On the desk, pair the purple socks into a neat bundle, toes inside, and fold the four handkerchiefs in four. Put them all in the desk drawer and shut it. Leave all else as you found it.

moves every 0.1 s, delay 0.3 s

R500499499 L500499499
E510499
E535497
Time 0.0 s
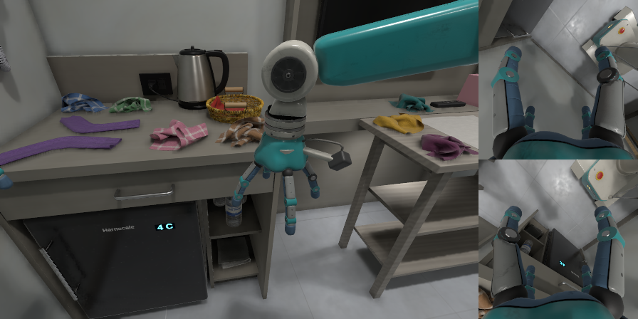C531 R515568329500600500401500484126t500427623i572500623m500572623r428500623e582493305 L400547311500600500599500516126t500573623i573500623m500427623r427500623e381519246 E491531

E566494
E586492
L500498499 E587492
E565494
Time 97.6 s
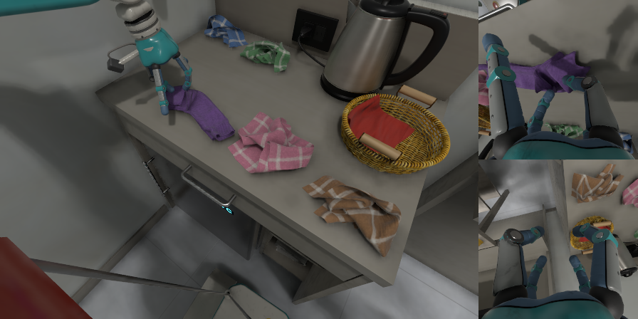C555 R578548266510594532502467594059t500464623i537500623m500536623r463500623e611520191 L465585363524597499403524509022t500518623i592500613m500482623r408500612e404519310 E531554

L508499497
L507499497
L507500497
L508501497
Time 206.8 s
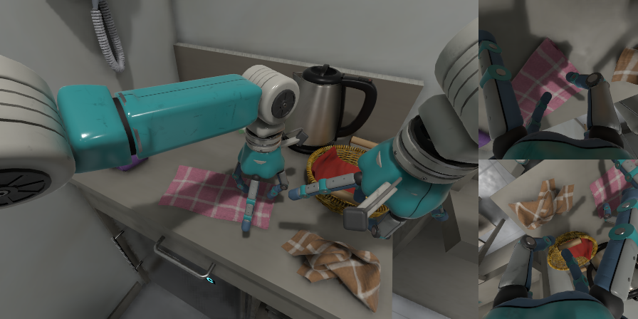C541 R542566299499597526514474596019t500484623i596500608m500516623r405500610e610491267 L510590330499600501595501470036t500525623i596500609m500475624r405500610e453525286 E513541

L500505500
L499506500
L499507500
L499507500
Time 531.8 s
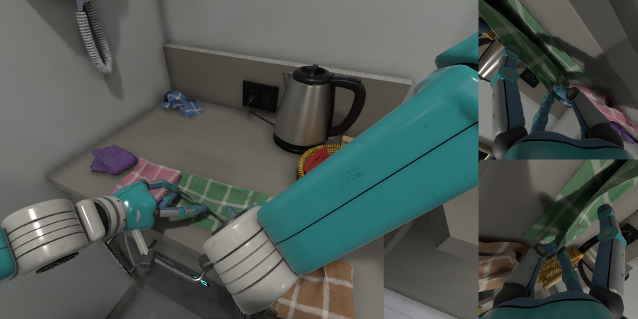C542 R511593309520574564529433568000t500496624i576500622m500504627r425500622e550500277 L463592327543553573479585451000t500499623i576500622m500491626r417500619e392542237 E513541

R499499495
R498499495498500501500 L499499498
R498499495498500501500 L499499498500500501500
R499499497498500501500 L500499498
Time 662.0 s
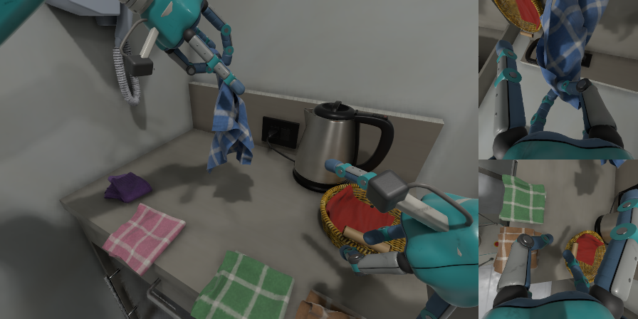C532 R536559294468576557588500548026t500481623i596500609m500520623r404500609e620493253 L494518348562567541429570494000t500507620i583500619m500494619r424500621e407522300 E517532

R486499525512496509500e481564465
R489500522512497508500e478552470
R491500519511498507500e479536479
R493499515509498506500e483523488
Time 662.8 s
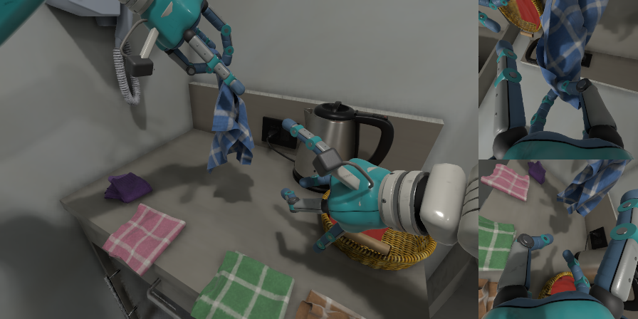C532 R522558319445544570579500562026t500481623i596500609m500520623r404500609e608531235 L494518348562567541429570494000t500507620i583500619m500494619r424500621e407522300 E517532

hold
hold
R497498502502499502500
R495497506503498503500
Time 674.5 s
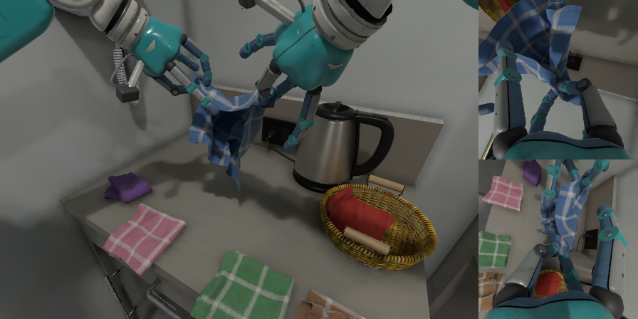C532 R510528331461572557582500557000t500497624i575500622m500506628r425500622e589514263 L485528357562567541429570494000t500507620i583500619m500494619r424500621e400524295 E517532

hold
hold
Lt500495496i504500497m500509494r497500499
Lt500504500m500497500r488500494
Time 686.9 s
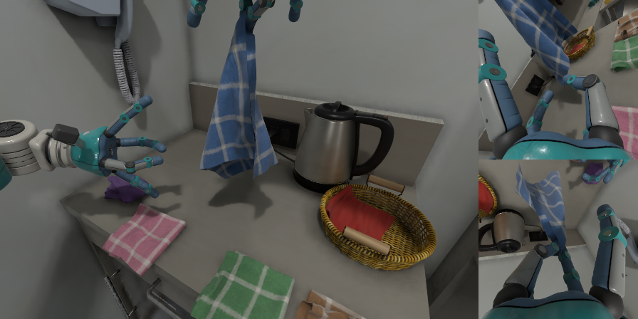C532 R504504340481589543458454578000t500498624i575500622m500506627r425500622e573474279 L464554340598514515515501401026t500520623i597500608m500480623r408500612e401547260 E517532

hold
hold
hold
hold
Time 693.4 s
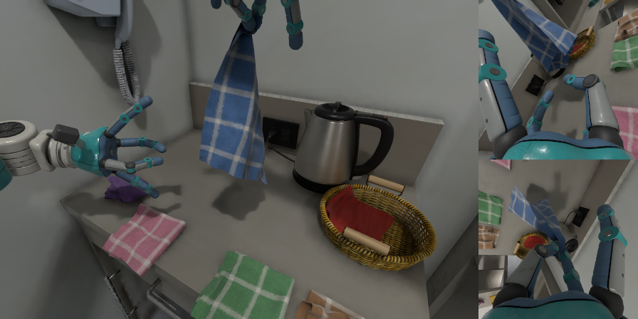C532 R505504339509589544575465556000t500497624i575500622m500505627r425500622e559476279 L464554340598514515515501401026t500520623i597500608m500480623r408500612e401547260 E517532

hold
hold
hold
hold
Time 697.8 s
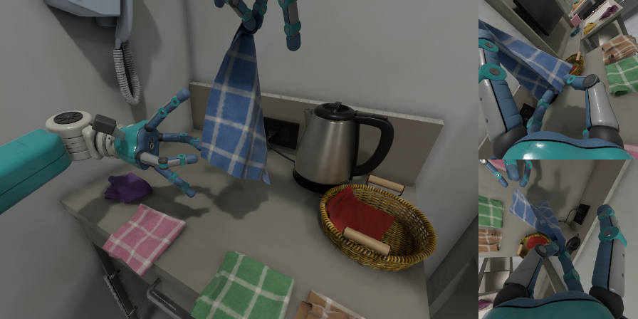C532 R505504339510589544578466552000t500497624i575500622m500506627r425500622e559476279 L483551336599508486486500401026t500520623i597500608m500480623r408500612e411546273 E517532

hold
L500499499
hold
hold
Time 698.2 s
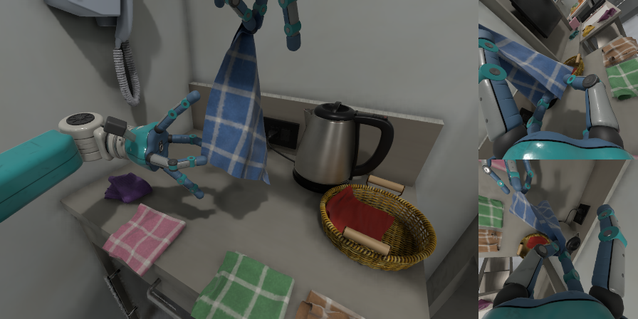C532 R505504339510589544578466552000t500497624i575500622m500506627r425500622e559476279 L486551336598507484484500401026t500520623i597500608m500480623r408500612e413546274 E517532

hold
Lt500495500m500505500
L501499499
Lt500495500m500505500
Lt500495500m500505500
Lt500495500m500505500
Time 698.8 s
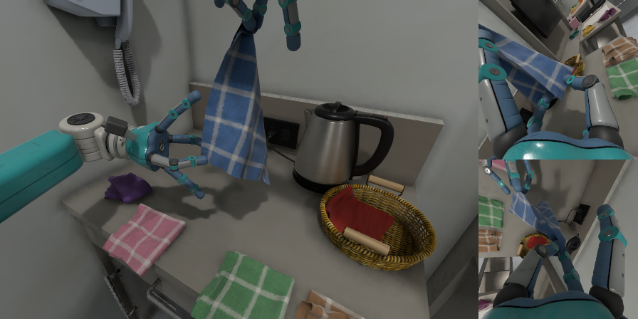C532 R505504339510589544578466552000t500497624i575500622m500506627r425500622e559476279 L486551336598507484484500401022t500517623i597500608m500482623r408500612e413546274 E517532

Lt500495500m500505500
Lt500495500m500506500
Lt500495500m500506500
Lt500495500m500506500
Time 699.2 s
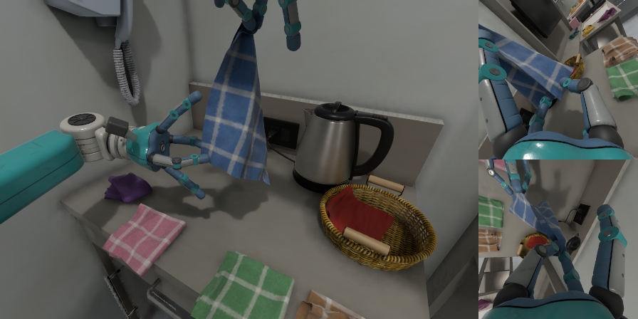C532 R505504339510589544578466552000t500497624i575500622m500506627r425500622e559476279 L486551335598507484484500401010t500511623i597500608m500487623r408500612e414546274 E517532

Lt500495500m500506500
Lt500495500m500508502
Lt500493499m500509500
Lt500494497i499500501m500511496
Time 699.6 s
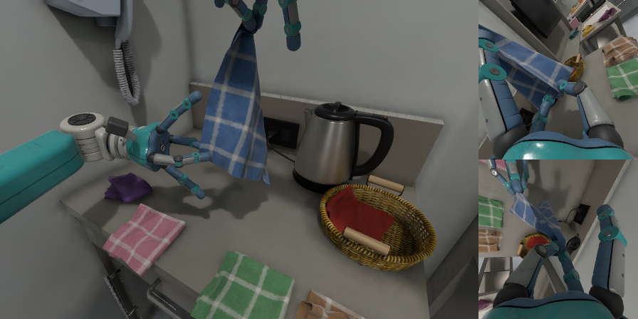C532 R505504339510589544578466552000t500497624i575500622m500506627r425500622e559476279 L486551335598507484484500401000t500506623i597500608m500493624r408500612e414546274 E517532

Lt500488493i497500503m500522489r498500499
Lt500481488i495500504m500530483r501500501
Lt500479487i495500504m500530481r504500503
Li495500504r506500504
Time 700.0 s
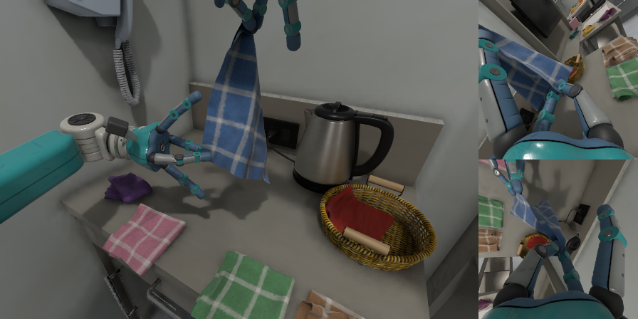C532 R505504339510589544578466552000t500497624i575500622m500506627r425500622e559476279 L486551335598507484484500401000t500506626i596500608m500495627r407500612e414546274 E517532

Li495500504r506500504
Li495500504r506500504
Li494500504r506500504
Li494500504r506500503
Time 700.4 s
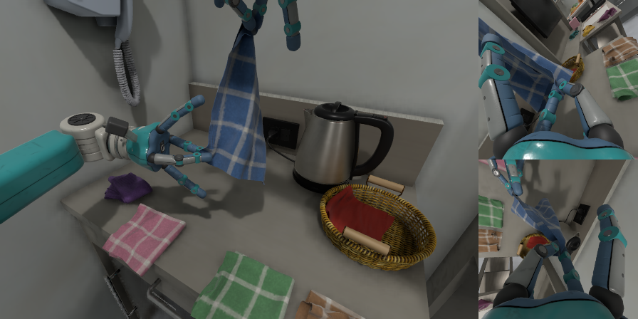C532 R505504339510589544578466552000t500497624i575500622m500505627r425500622e559476279 L486551336598507484484500401000t500507626i591500613m500499626r412500615e414546274 E517532

Li494500504r505500503
Li494500503r504500502
Lr504500502
Li497500502
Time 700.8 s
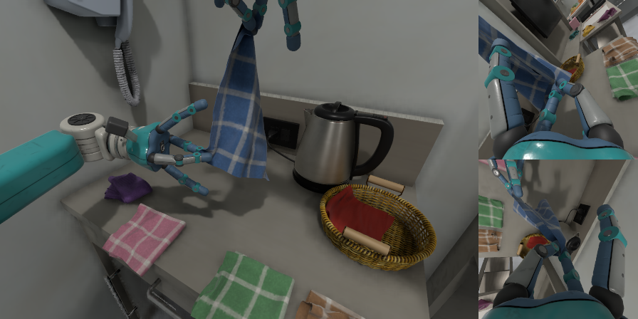C532 R505504339510589544578466552000t500498624i575500622m500506627r425500622e559476279 L486551335598507484484500401000t500507626i584500617m500499626r419500619e414546274 E517532

Li496500502r503500501
hold
Li499500500r502500501
Li499500500
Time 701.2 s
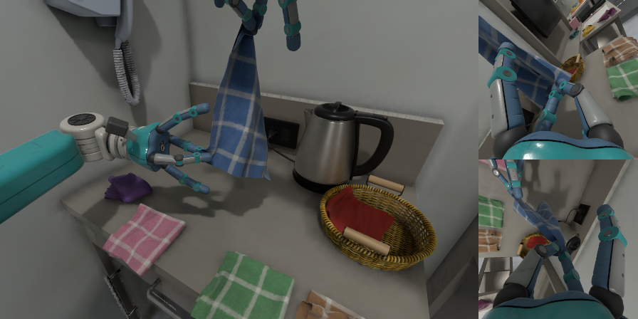C532 R505504339510589544578466552000t500498624i575500622m500506627r425500622e559476279 L486551335598507484484500401000t500507626i580500620m500499626r423500621e414546274 E517532

Li499500500
hold
hold
hold
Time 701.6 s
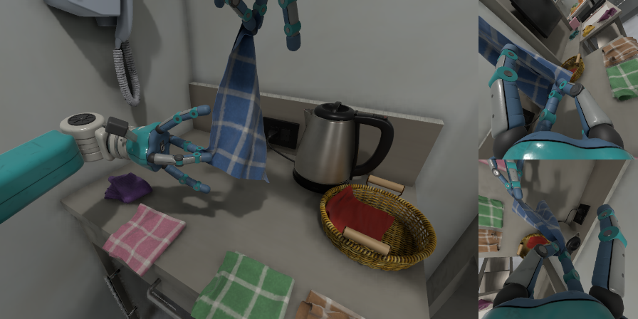C532 R505504339510589544578466552000t500498624i575500622m500506627r425500622e559476279 L486551335598507484484500401000t500507626i577500621m500499626r424500622e414546274 E517532

hold
hold
hold
hold
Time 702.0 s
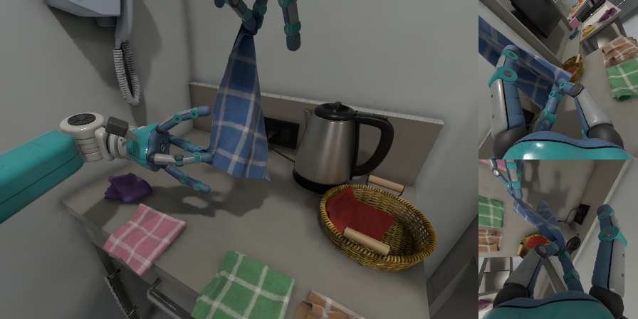C532 R505504339510589544578466552000t500498624i575500622m500506627r425500622e559476279 L486551335598507484484500401000t500507626i575500622m500499626r425500622e414546274 E517532

hold
hold
hold
hold
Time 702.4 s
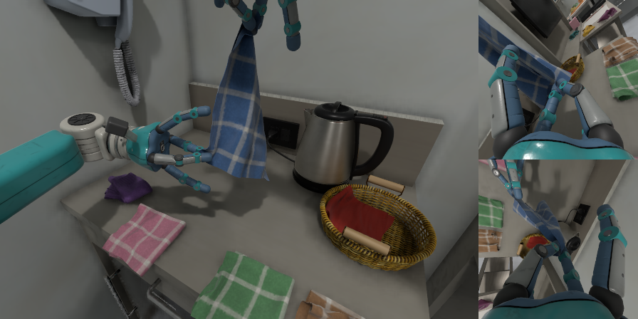C532 R505504339510589544578466552000t500498624i575500622m500506627r425500622e559476279 L486551335598507484484500401000t500507626i575500622m500499626r425500622e414546274 E517532

hold
hold
R501498498501501503500 L498497500501500501500
R502498497502502506500 L497495501501501503500
R504498496504502509500 L497494501502501504500
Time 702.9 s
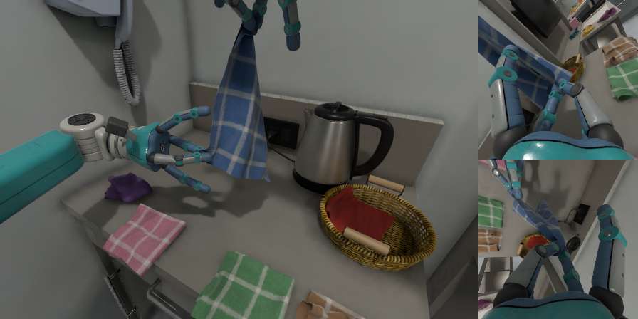C532 R505504339510589544578466552000t500498624i575500622m500506627r425500622e559476279 L486551335598507484484500401000t500507626i575500622m500499626r425500622e414546274 E517532

R504498495505503511500 L496494502503500505500
R504498494505504513500 L495493502504500506500
R504498494505504515500e520523496 L494491502504501506500
R504499495504504515500 L494491502504501506500
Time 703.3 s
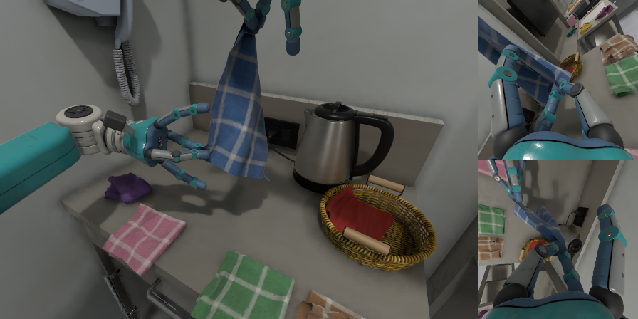C532 R506504338502588548583472548000t500498624i575500622m500506627r425500622e564479279 L485550336598512483483501401000t500507626i575500622m500499626r425500622e412545275 E517532

R504499495502505515500 L495492503503501507500
R504499495501506515500 L495492503504501507500
R504499495500507515500 L495492502504501506500
R504500495500507515500 L495492502504501506500
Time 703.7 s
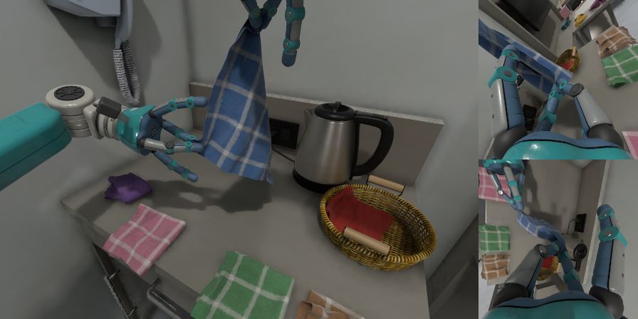C532 R507504336486583554590488541000t500498624i575500622m500506627r425500622e572488277 L483547338596522483482505402000t500507626i575500622m500499626r425500622e408542277 E517532

R502500495500506515500 L495492502504501506500
R502500496498506515500 L495491502503501506500
R503500496497507514500 L495492502503500507500
R503501496497507514500e502520492 L495492502504500507500
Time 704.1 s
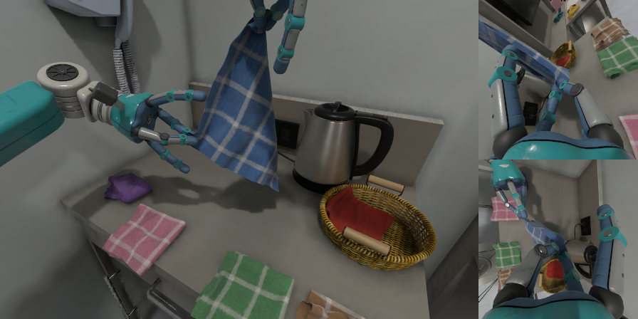C532 R508504335473578556594510532000t500498624i575500622m500505627r425500622e578496274 L480545339593533484480509402000t500508626i575500622m500499626r425500622e405539280 E517532

R503501496496507514500 L495492502504501506500
R502501496496507514500 L496492502504501506500
R502502496496507514500 L496492502504501506500
R502502495495506515500 L496493502504501507500
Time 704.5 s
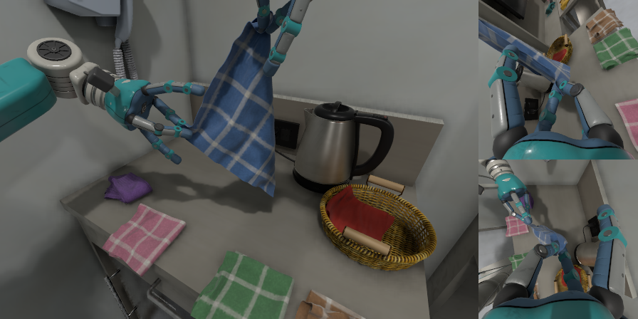C532 R509505333462573556592532521000t500498624i575500622m500506627r425500622e580504271 L478542340589543485478512403000t500508626i575500622m500499626r425500622e402536283 E517532

R502502495494506514500 L496492502504501507500
R501502496494507513500 L496492502503501506500
R501502497494507513500 L496493501503501506500
R502502497493506514500 L496493502504501506500
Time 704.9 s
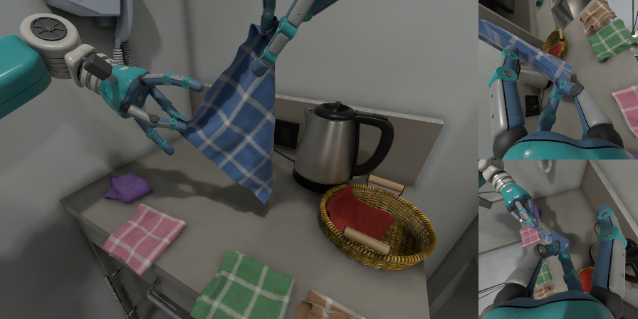C532 R510506332452568555584553508000t500498624i575500622m500506627r425500622e581512267 L476539342584552487475516404000t500508626i575500622m500499626r425500622e400533286 E517532

R502503496493506514500 L496493502504501506500
R501503496493506513500e493518489 L496494501504501507500
R501503496493506513500 L496494501504501507500
R501504496492506513500 L497494502504501506500
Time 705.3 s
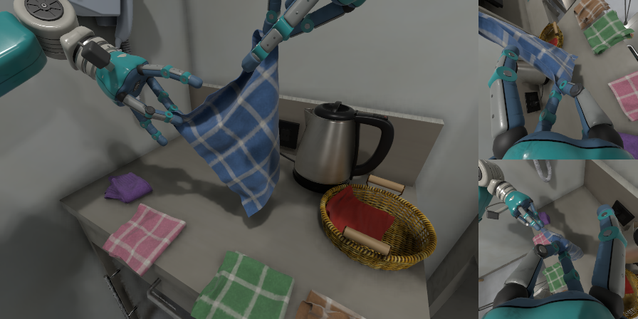C532 R511507331444563554572569494000t500498624i575500622m500506627r425500622e580519263 L475537343579561489472518406000t500508626i575500622m500499625r425500622e399529289 E517532

R501504496492506513500 L497494502504500506500
R501504497492506512500 L497494501503500506500
R501504497492506512500 L496494501503501507500
R501504496491506513500 L497495502504501507500
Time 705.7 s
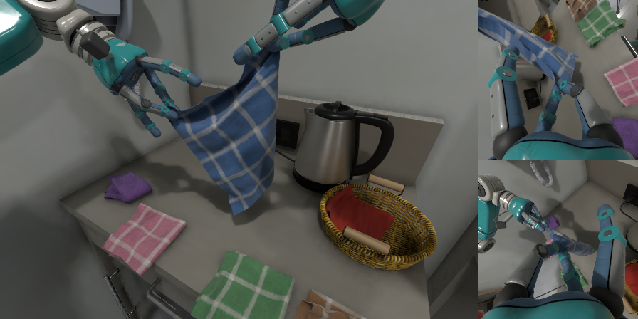C532 R511509329437557552555581479000t500498624i575500622m500506627r425500622e578526258 L473535344572569492469521407000t500508626i575500622m500499625r425500622e397525292 E517532

R501505496491506513500 L497494502504501506500
R500505497490506511500 L497495501504501506500
R500505497489506510500 L497496501504501507500
R500506496488507509500 L497495501504501506500
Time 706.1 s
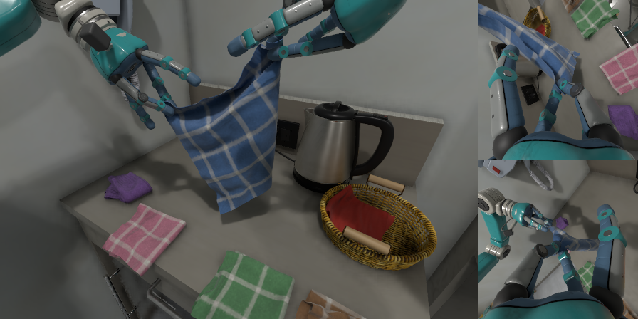C532 R511511328432552552539585465000t500498624i575500622m500506627r425500622e575531254 L472533345565575494467522408000t500508626i575500622m500500625r425500622e396522294 E517532

R501506496488507509500e488508492 L498495501503501506500
R500506496489506509500 L498496501503501507500
R500506497489506509500 L497495501504500507500
R500507497488507509500 L497495501504501506500
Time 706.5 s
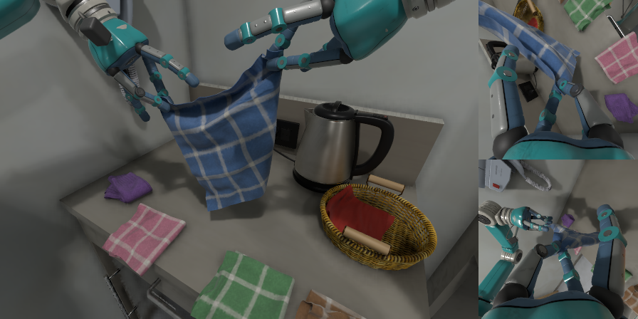C532 R511514327429549550519582445000t500498624i575500622m500506627r425500622e572535250 L470532346557582498463524410000t500508626i575500622m500500625r425500622e396518297 E517532

R500507497487507508500 L498496501504501506500
R500507497487506507500 L498497501504501506500
R500507497487506507500 L498496501504501506500
R499507497487507507500 L498496501504501507500
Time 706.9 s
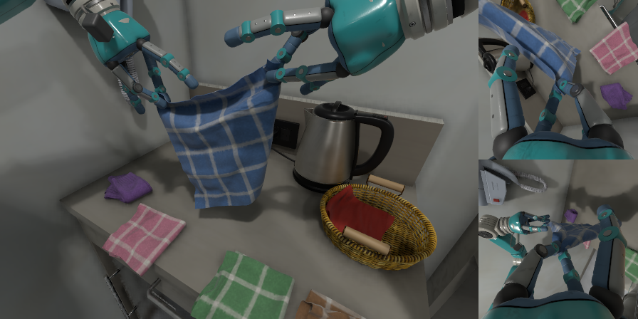C532 R511517326427548548501572430000t500498624i575500622m500506627r425500622e567538247 L469530347548588503459525412000t500508626i575500622m500500625r425500622e396515299 E517532

R499507496487507507500 L498496501504500507500
R499507497487507507500 L498496501503501506500
R499507497487507507500e501502497 L498496501503501506500
R499508497487507507500e504502497 L499497501504501507500
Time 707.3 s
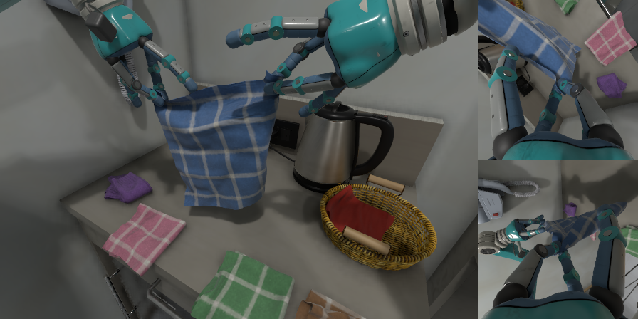C532 R511521325426550546489558419000t500498624i575500622m500506627r425500622e564540245 L468530348540591507456526414000t500508626i575500622m500500625r425500622e396512301 E517532

R499508497487507507500e504502497 L499497500504501507500
R499507497488506506500e505502498 L499497500503501506500
R499506497489506505500e502502498 L499496500503500505500
R499504498491505505500 L500497500503500504500
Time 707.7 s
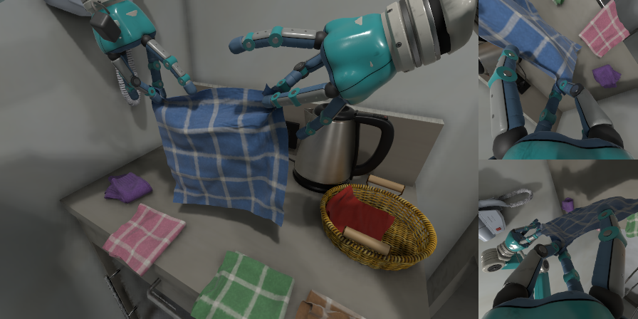C532 R511525323426551543472536411000t500498624i575500622m500506627r425500622e563541244 L467529349530595512452526416000t500508626i575500622m500500625r425500622e398509303 E517532

R499503498494503504500 L499498500502501503500
R499501499497502502500
hold
R500499499
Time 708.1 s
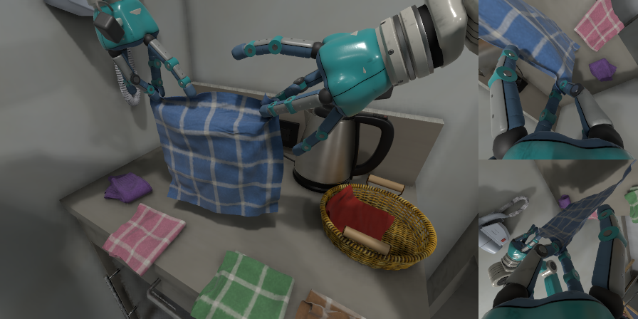C532 R510528323425552541463519409000t500498624i575500622m500506627r425500622e563541243 L467528349523596516450526418000t500508626i575500622m500500625r425500622e398507305 E517532

hold
hold
hold
hold
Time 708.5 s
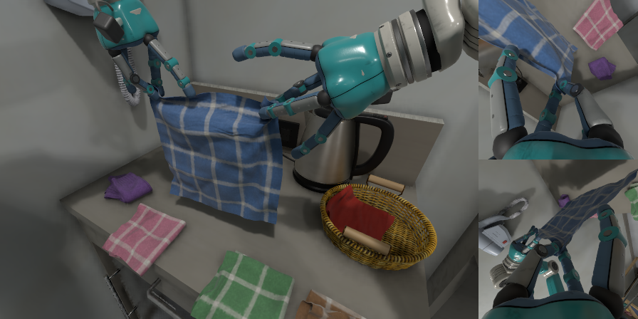C532 R510529323425552542461517409000t500498624i575500622m500506627r425500622e563542242 L466528349523596516449526418000t500508626i575500622m500500625r425500622e399507305 E517532

hold
hold
hold
hold
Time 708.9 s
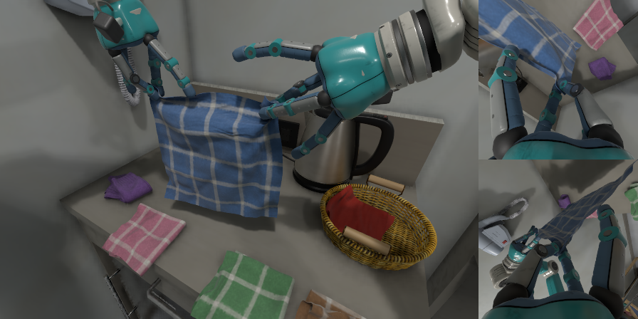C532 R510529323425552542462517409000t500498624i575500622m500506627r425500622e563542242 L466528349523596516449526418000t500508626i575500622m500500625r425500622e399507305 E517532

hold
hold
hold
hold
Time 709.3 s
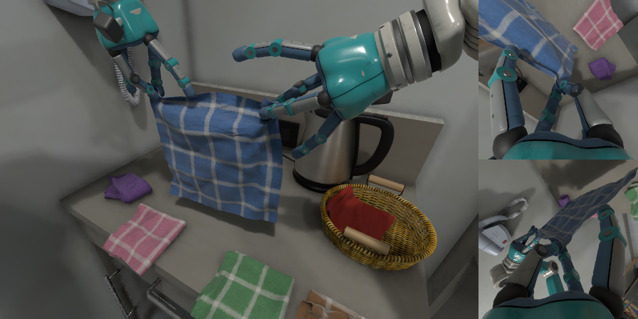C532 R510529323425552542462517409000t500498624i575500622m500506627r425500622e563542242 L466528349523596516449526418000t500508626i575500622m500500625r425500622e399507305 E517532

hold
hold
hold
hold
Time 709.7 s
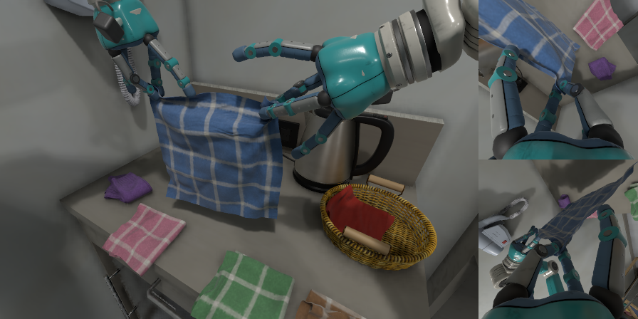C532 R510528323425552542462517409000t500498624i575500622m500506627r425500622e563542242 L466528349523596516449526418000t500508626i575500622m500500625r425500622e399507305 E517532

hold
hold
hold
R496502496499501500500 L498502499500501501500
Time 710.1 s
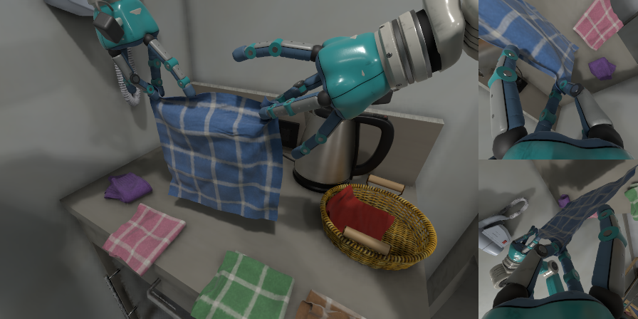C532 R510528323425552542462517409000t500498624i575500622m500506627r425500622e563542242 L466528349523596516449526418000t500508626i575500622m500500625r425500622e399507305 E517532

R492505493498503501500e502504493 L496505499500502501500
R489508491498504501500e505507489 L495509499499503501500
R489510491498505502500e500508487 L495511499498504501500
R489513492498507502500e500509485 L495513500498505502500
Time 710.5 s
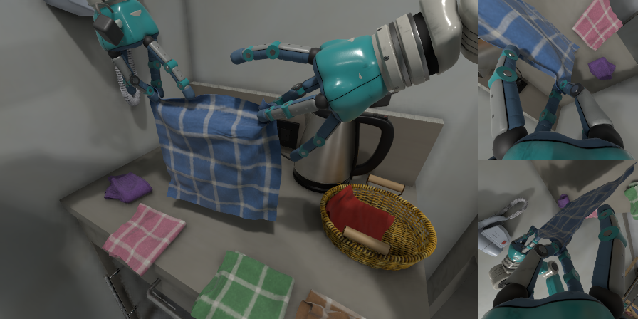C532 R510529322426552542461517409000t500498624i575500622m500506627r425500622e562542241 L466528349522596516448525418000t500508626i575500622m500500625r425500622e398507305 E517532

R490513493498507502500e503507487 L495513501499506501500
R495512496500503500500e505504492 L497512501501504500500
R499511500502499497500 L499511501503501498500
R503511505504496495500 L502510503505500496500
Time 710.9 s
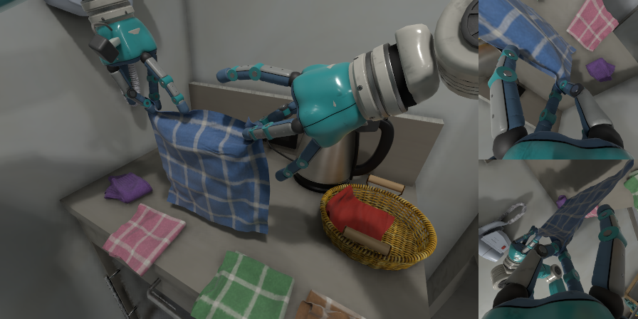C532 R505535318428552547452512413000t500498624i575500622m500506627r425500622e563545236 L464535349521597512442522421000t500508626i575500622m500500625r425500622e397508304 E517532

R505509508505493494500 L503509505506499495500
R507508510505493494500 L504509506507498495500
R508509512506493494500 L504509507507498495500
R507509512506493493500 L504510507507498495500
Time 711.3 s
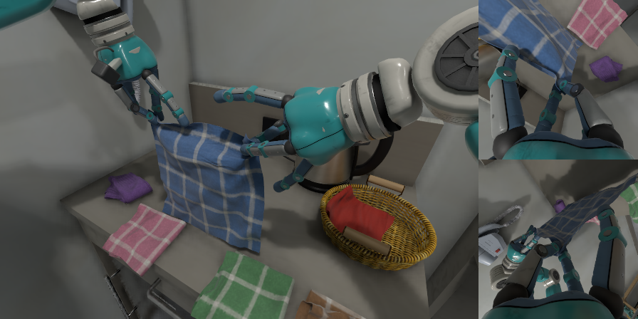C532 R505541320430553547455518412000t500498624i575500622m500506627r425500622e566546235 L464540351525595516442528424000t500508626i575500622m500500625r425500622e396511301 E517532

R507509512505493493500 L505510507507498495500
R507509511505493493500 L505510507507498496500
R507509511505494493500 L504510507507498496500
R507509511505494493500 L504510507507498495500
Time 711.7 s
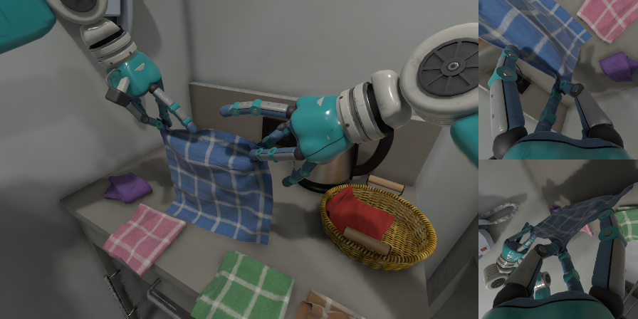C532 R508545325430556544467529410000t500498624i575500622m500506627r425500622e571543239 L466545355532591527447540426000t500508626i575500622m500500625r425500622e394516298 E517532

R506509511505494492500 L505510508506498495500
R507509511505494492500 L505511508506498496500
R507510511505494493500 L505511508507498496500
R506509510505494493500 L505510508507498496500
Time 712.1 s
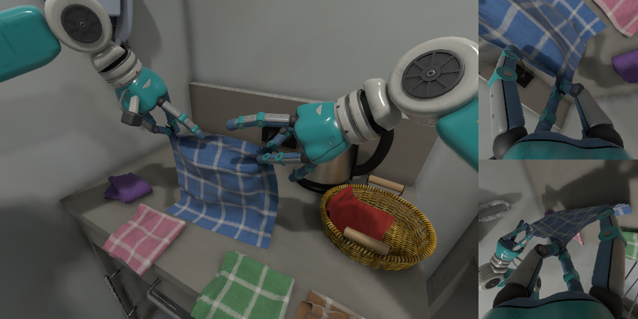C532 R511550330432561541480539410000t500498624i575500622m500506627r425500622e574540244 L468550358537585537452551429000t500508626i575500622m500500625r425500622e394520294 E517532

R506507509505495493500 L504509507506498496500
R505506507504496495500 L503507506504499497500
R504504505502497497500 L503504504503499498500
R502501503501499498500 L502501501
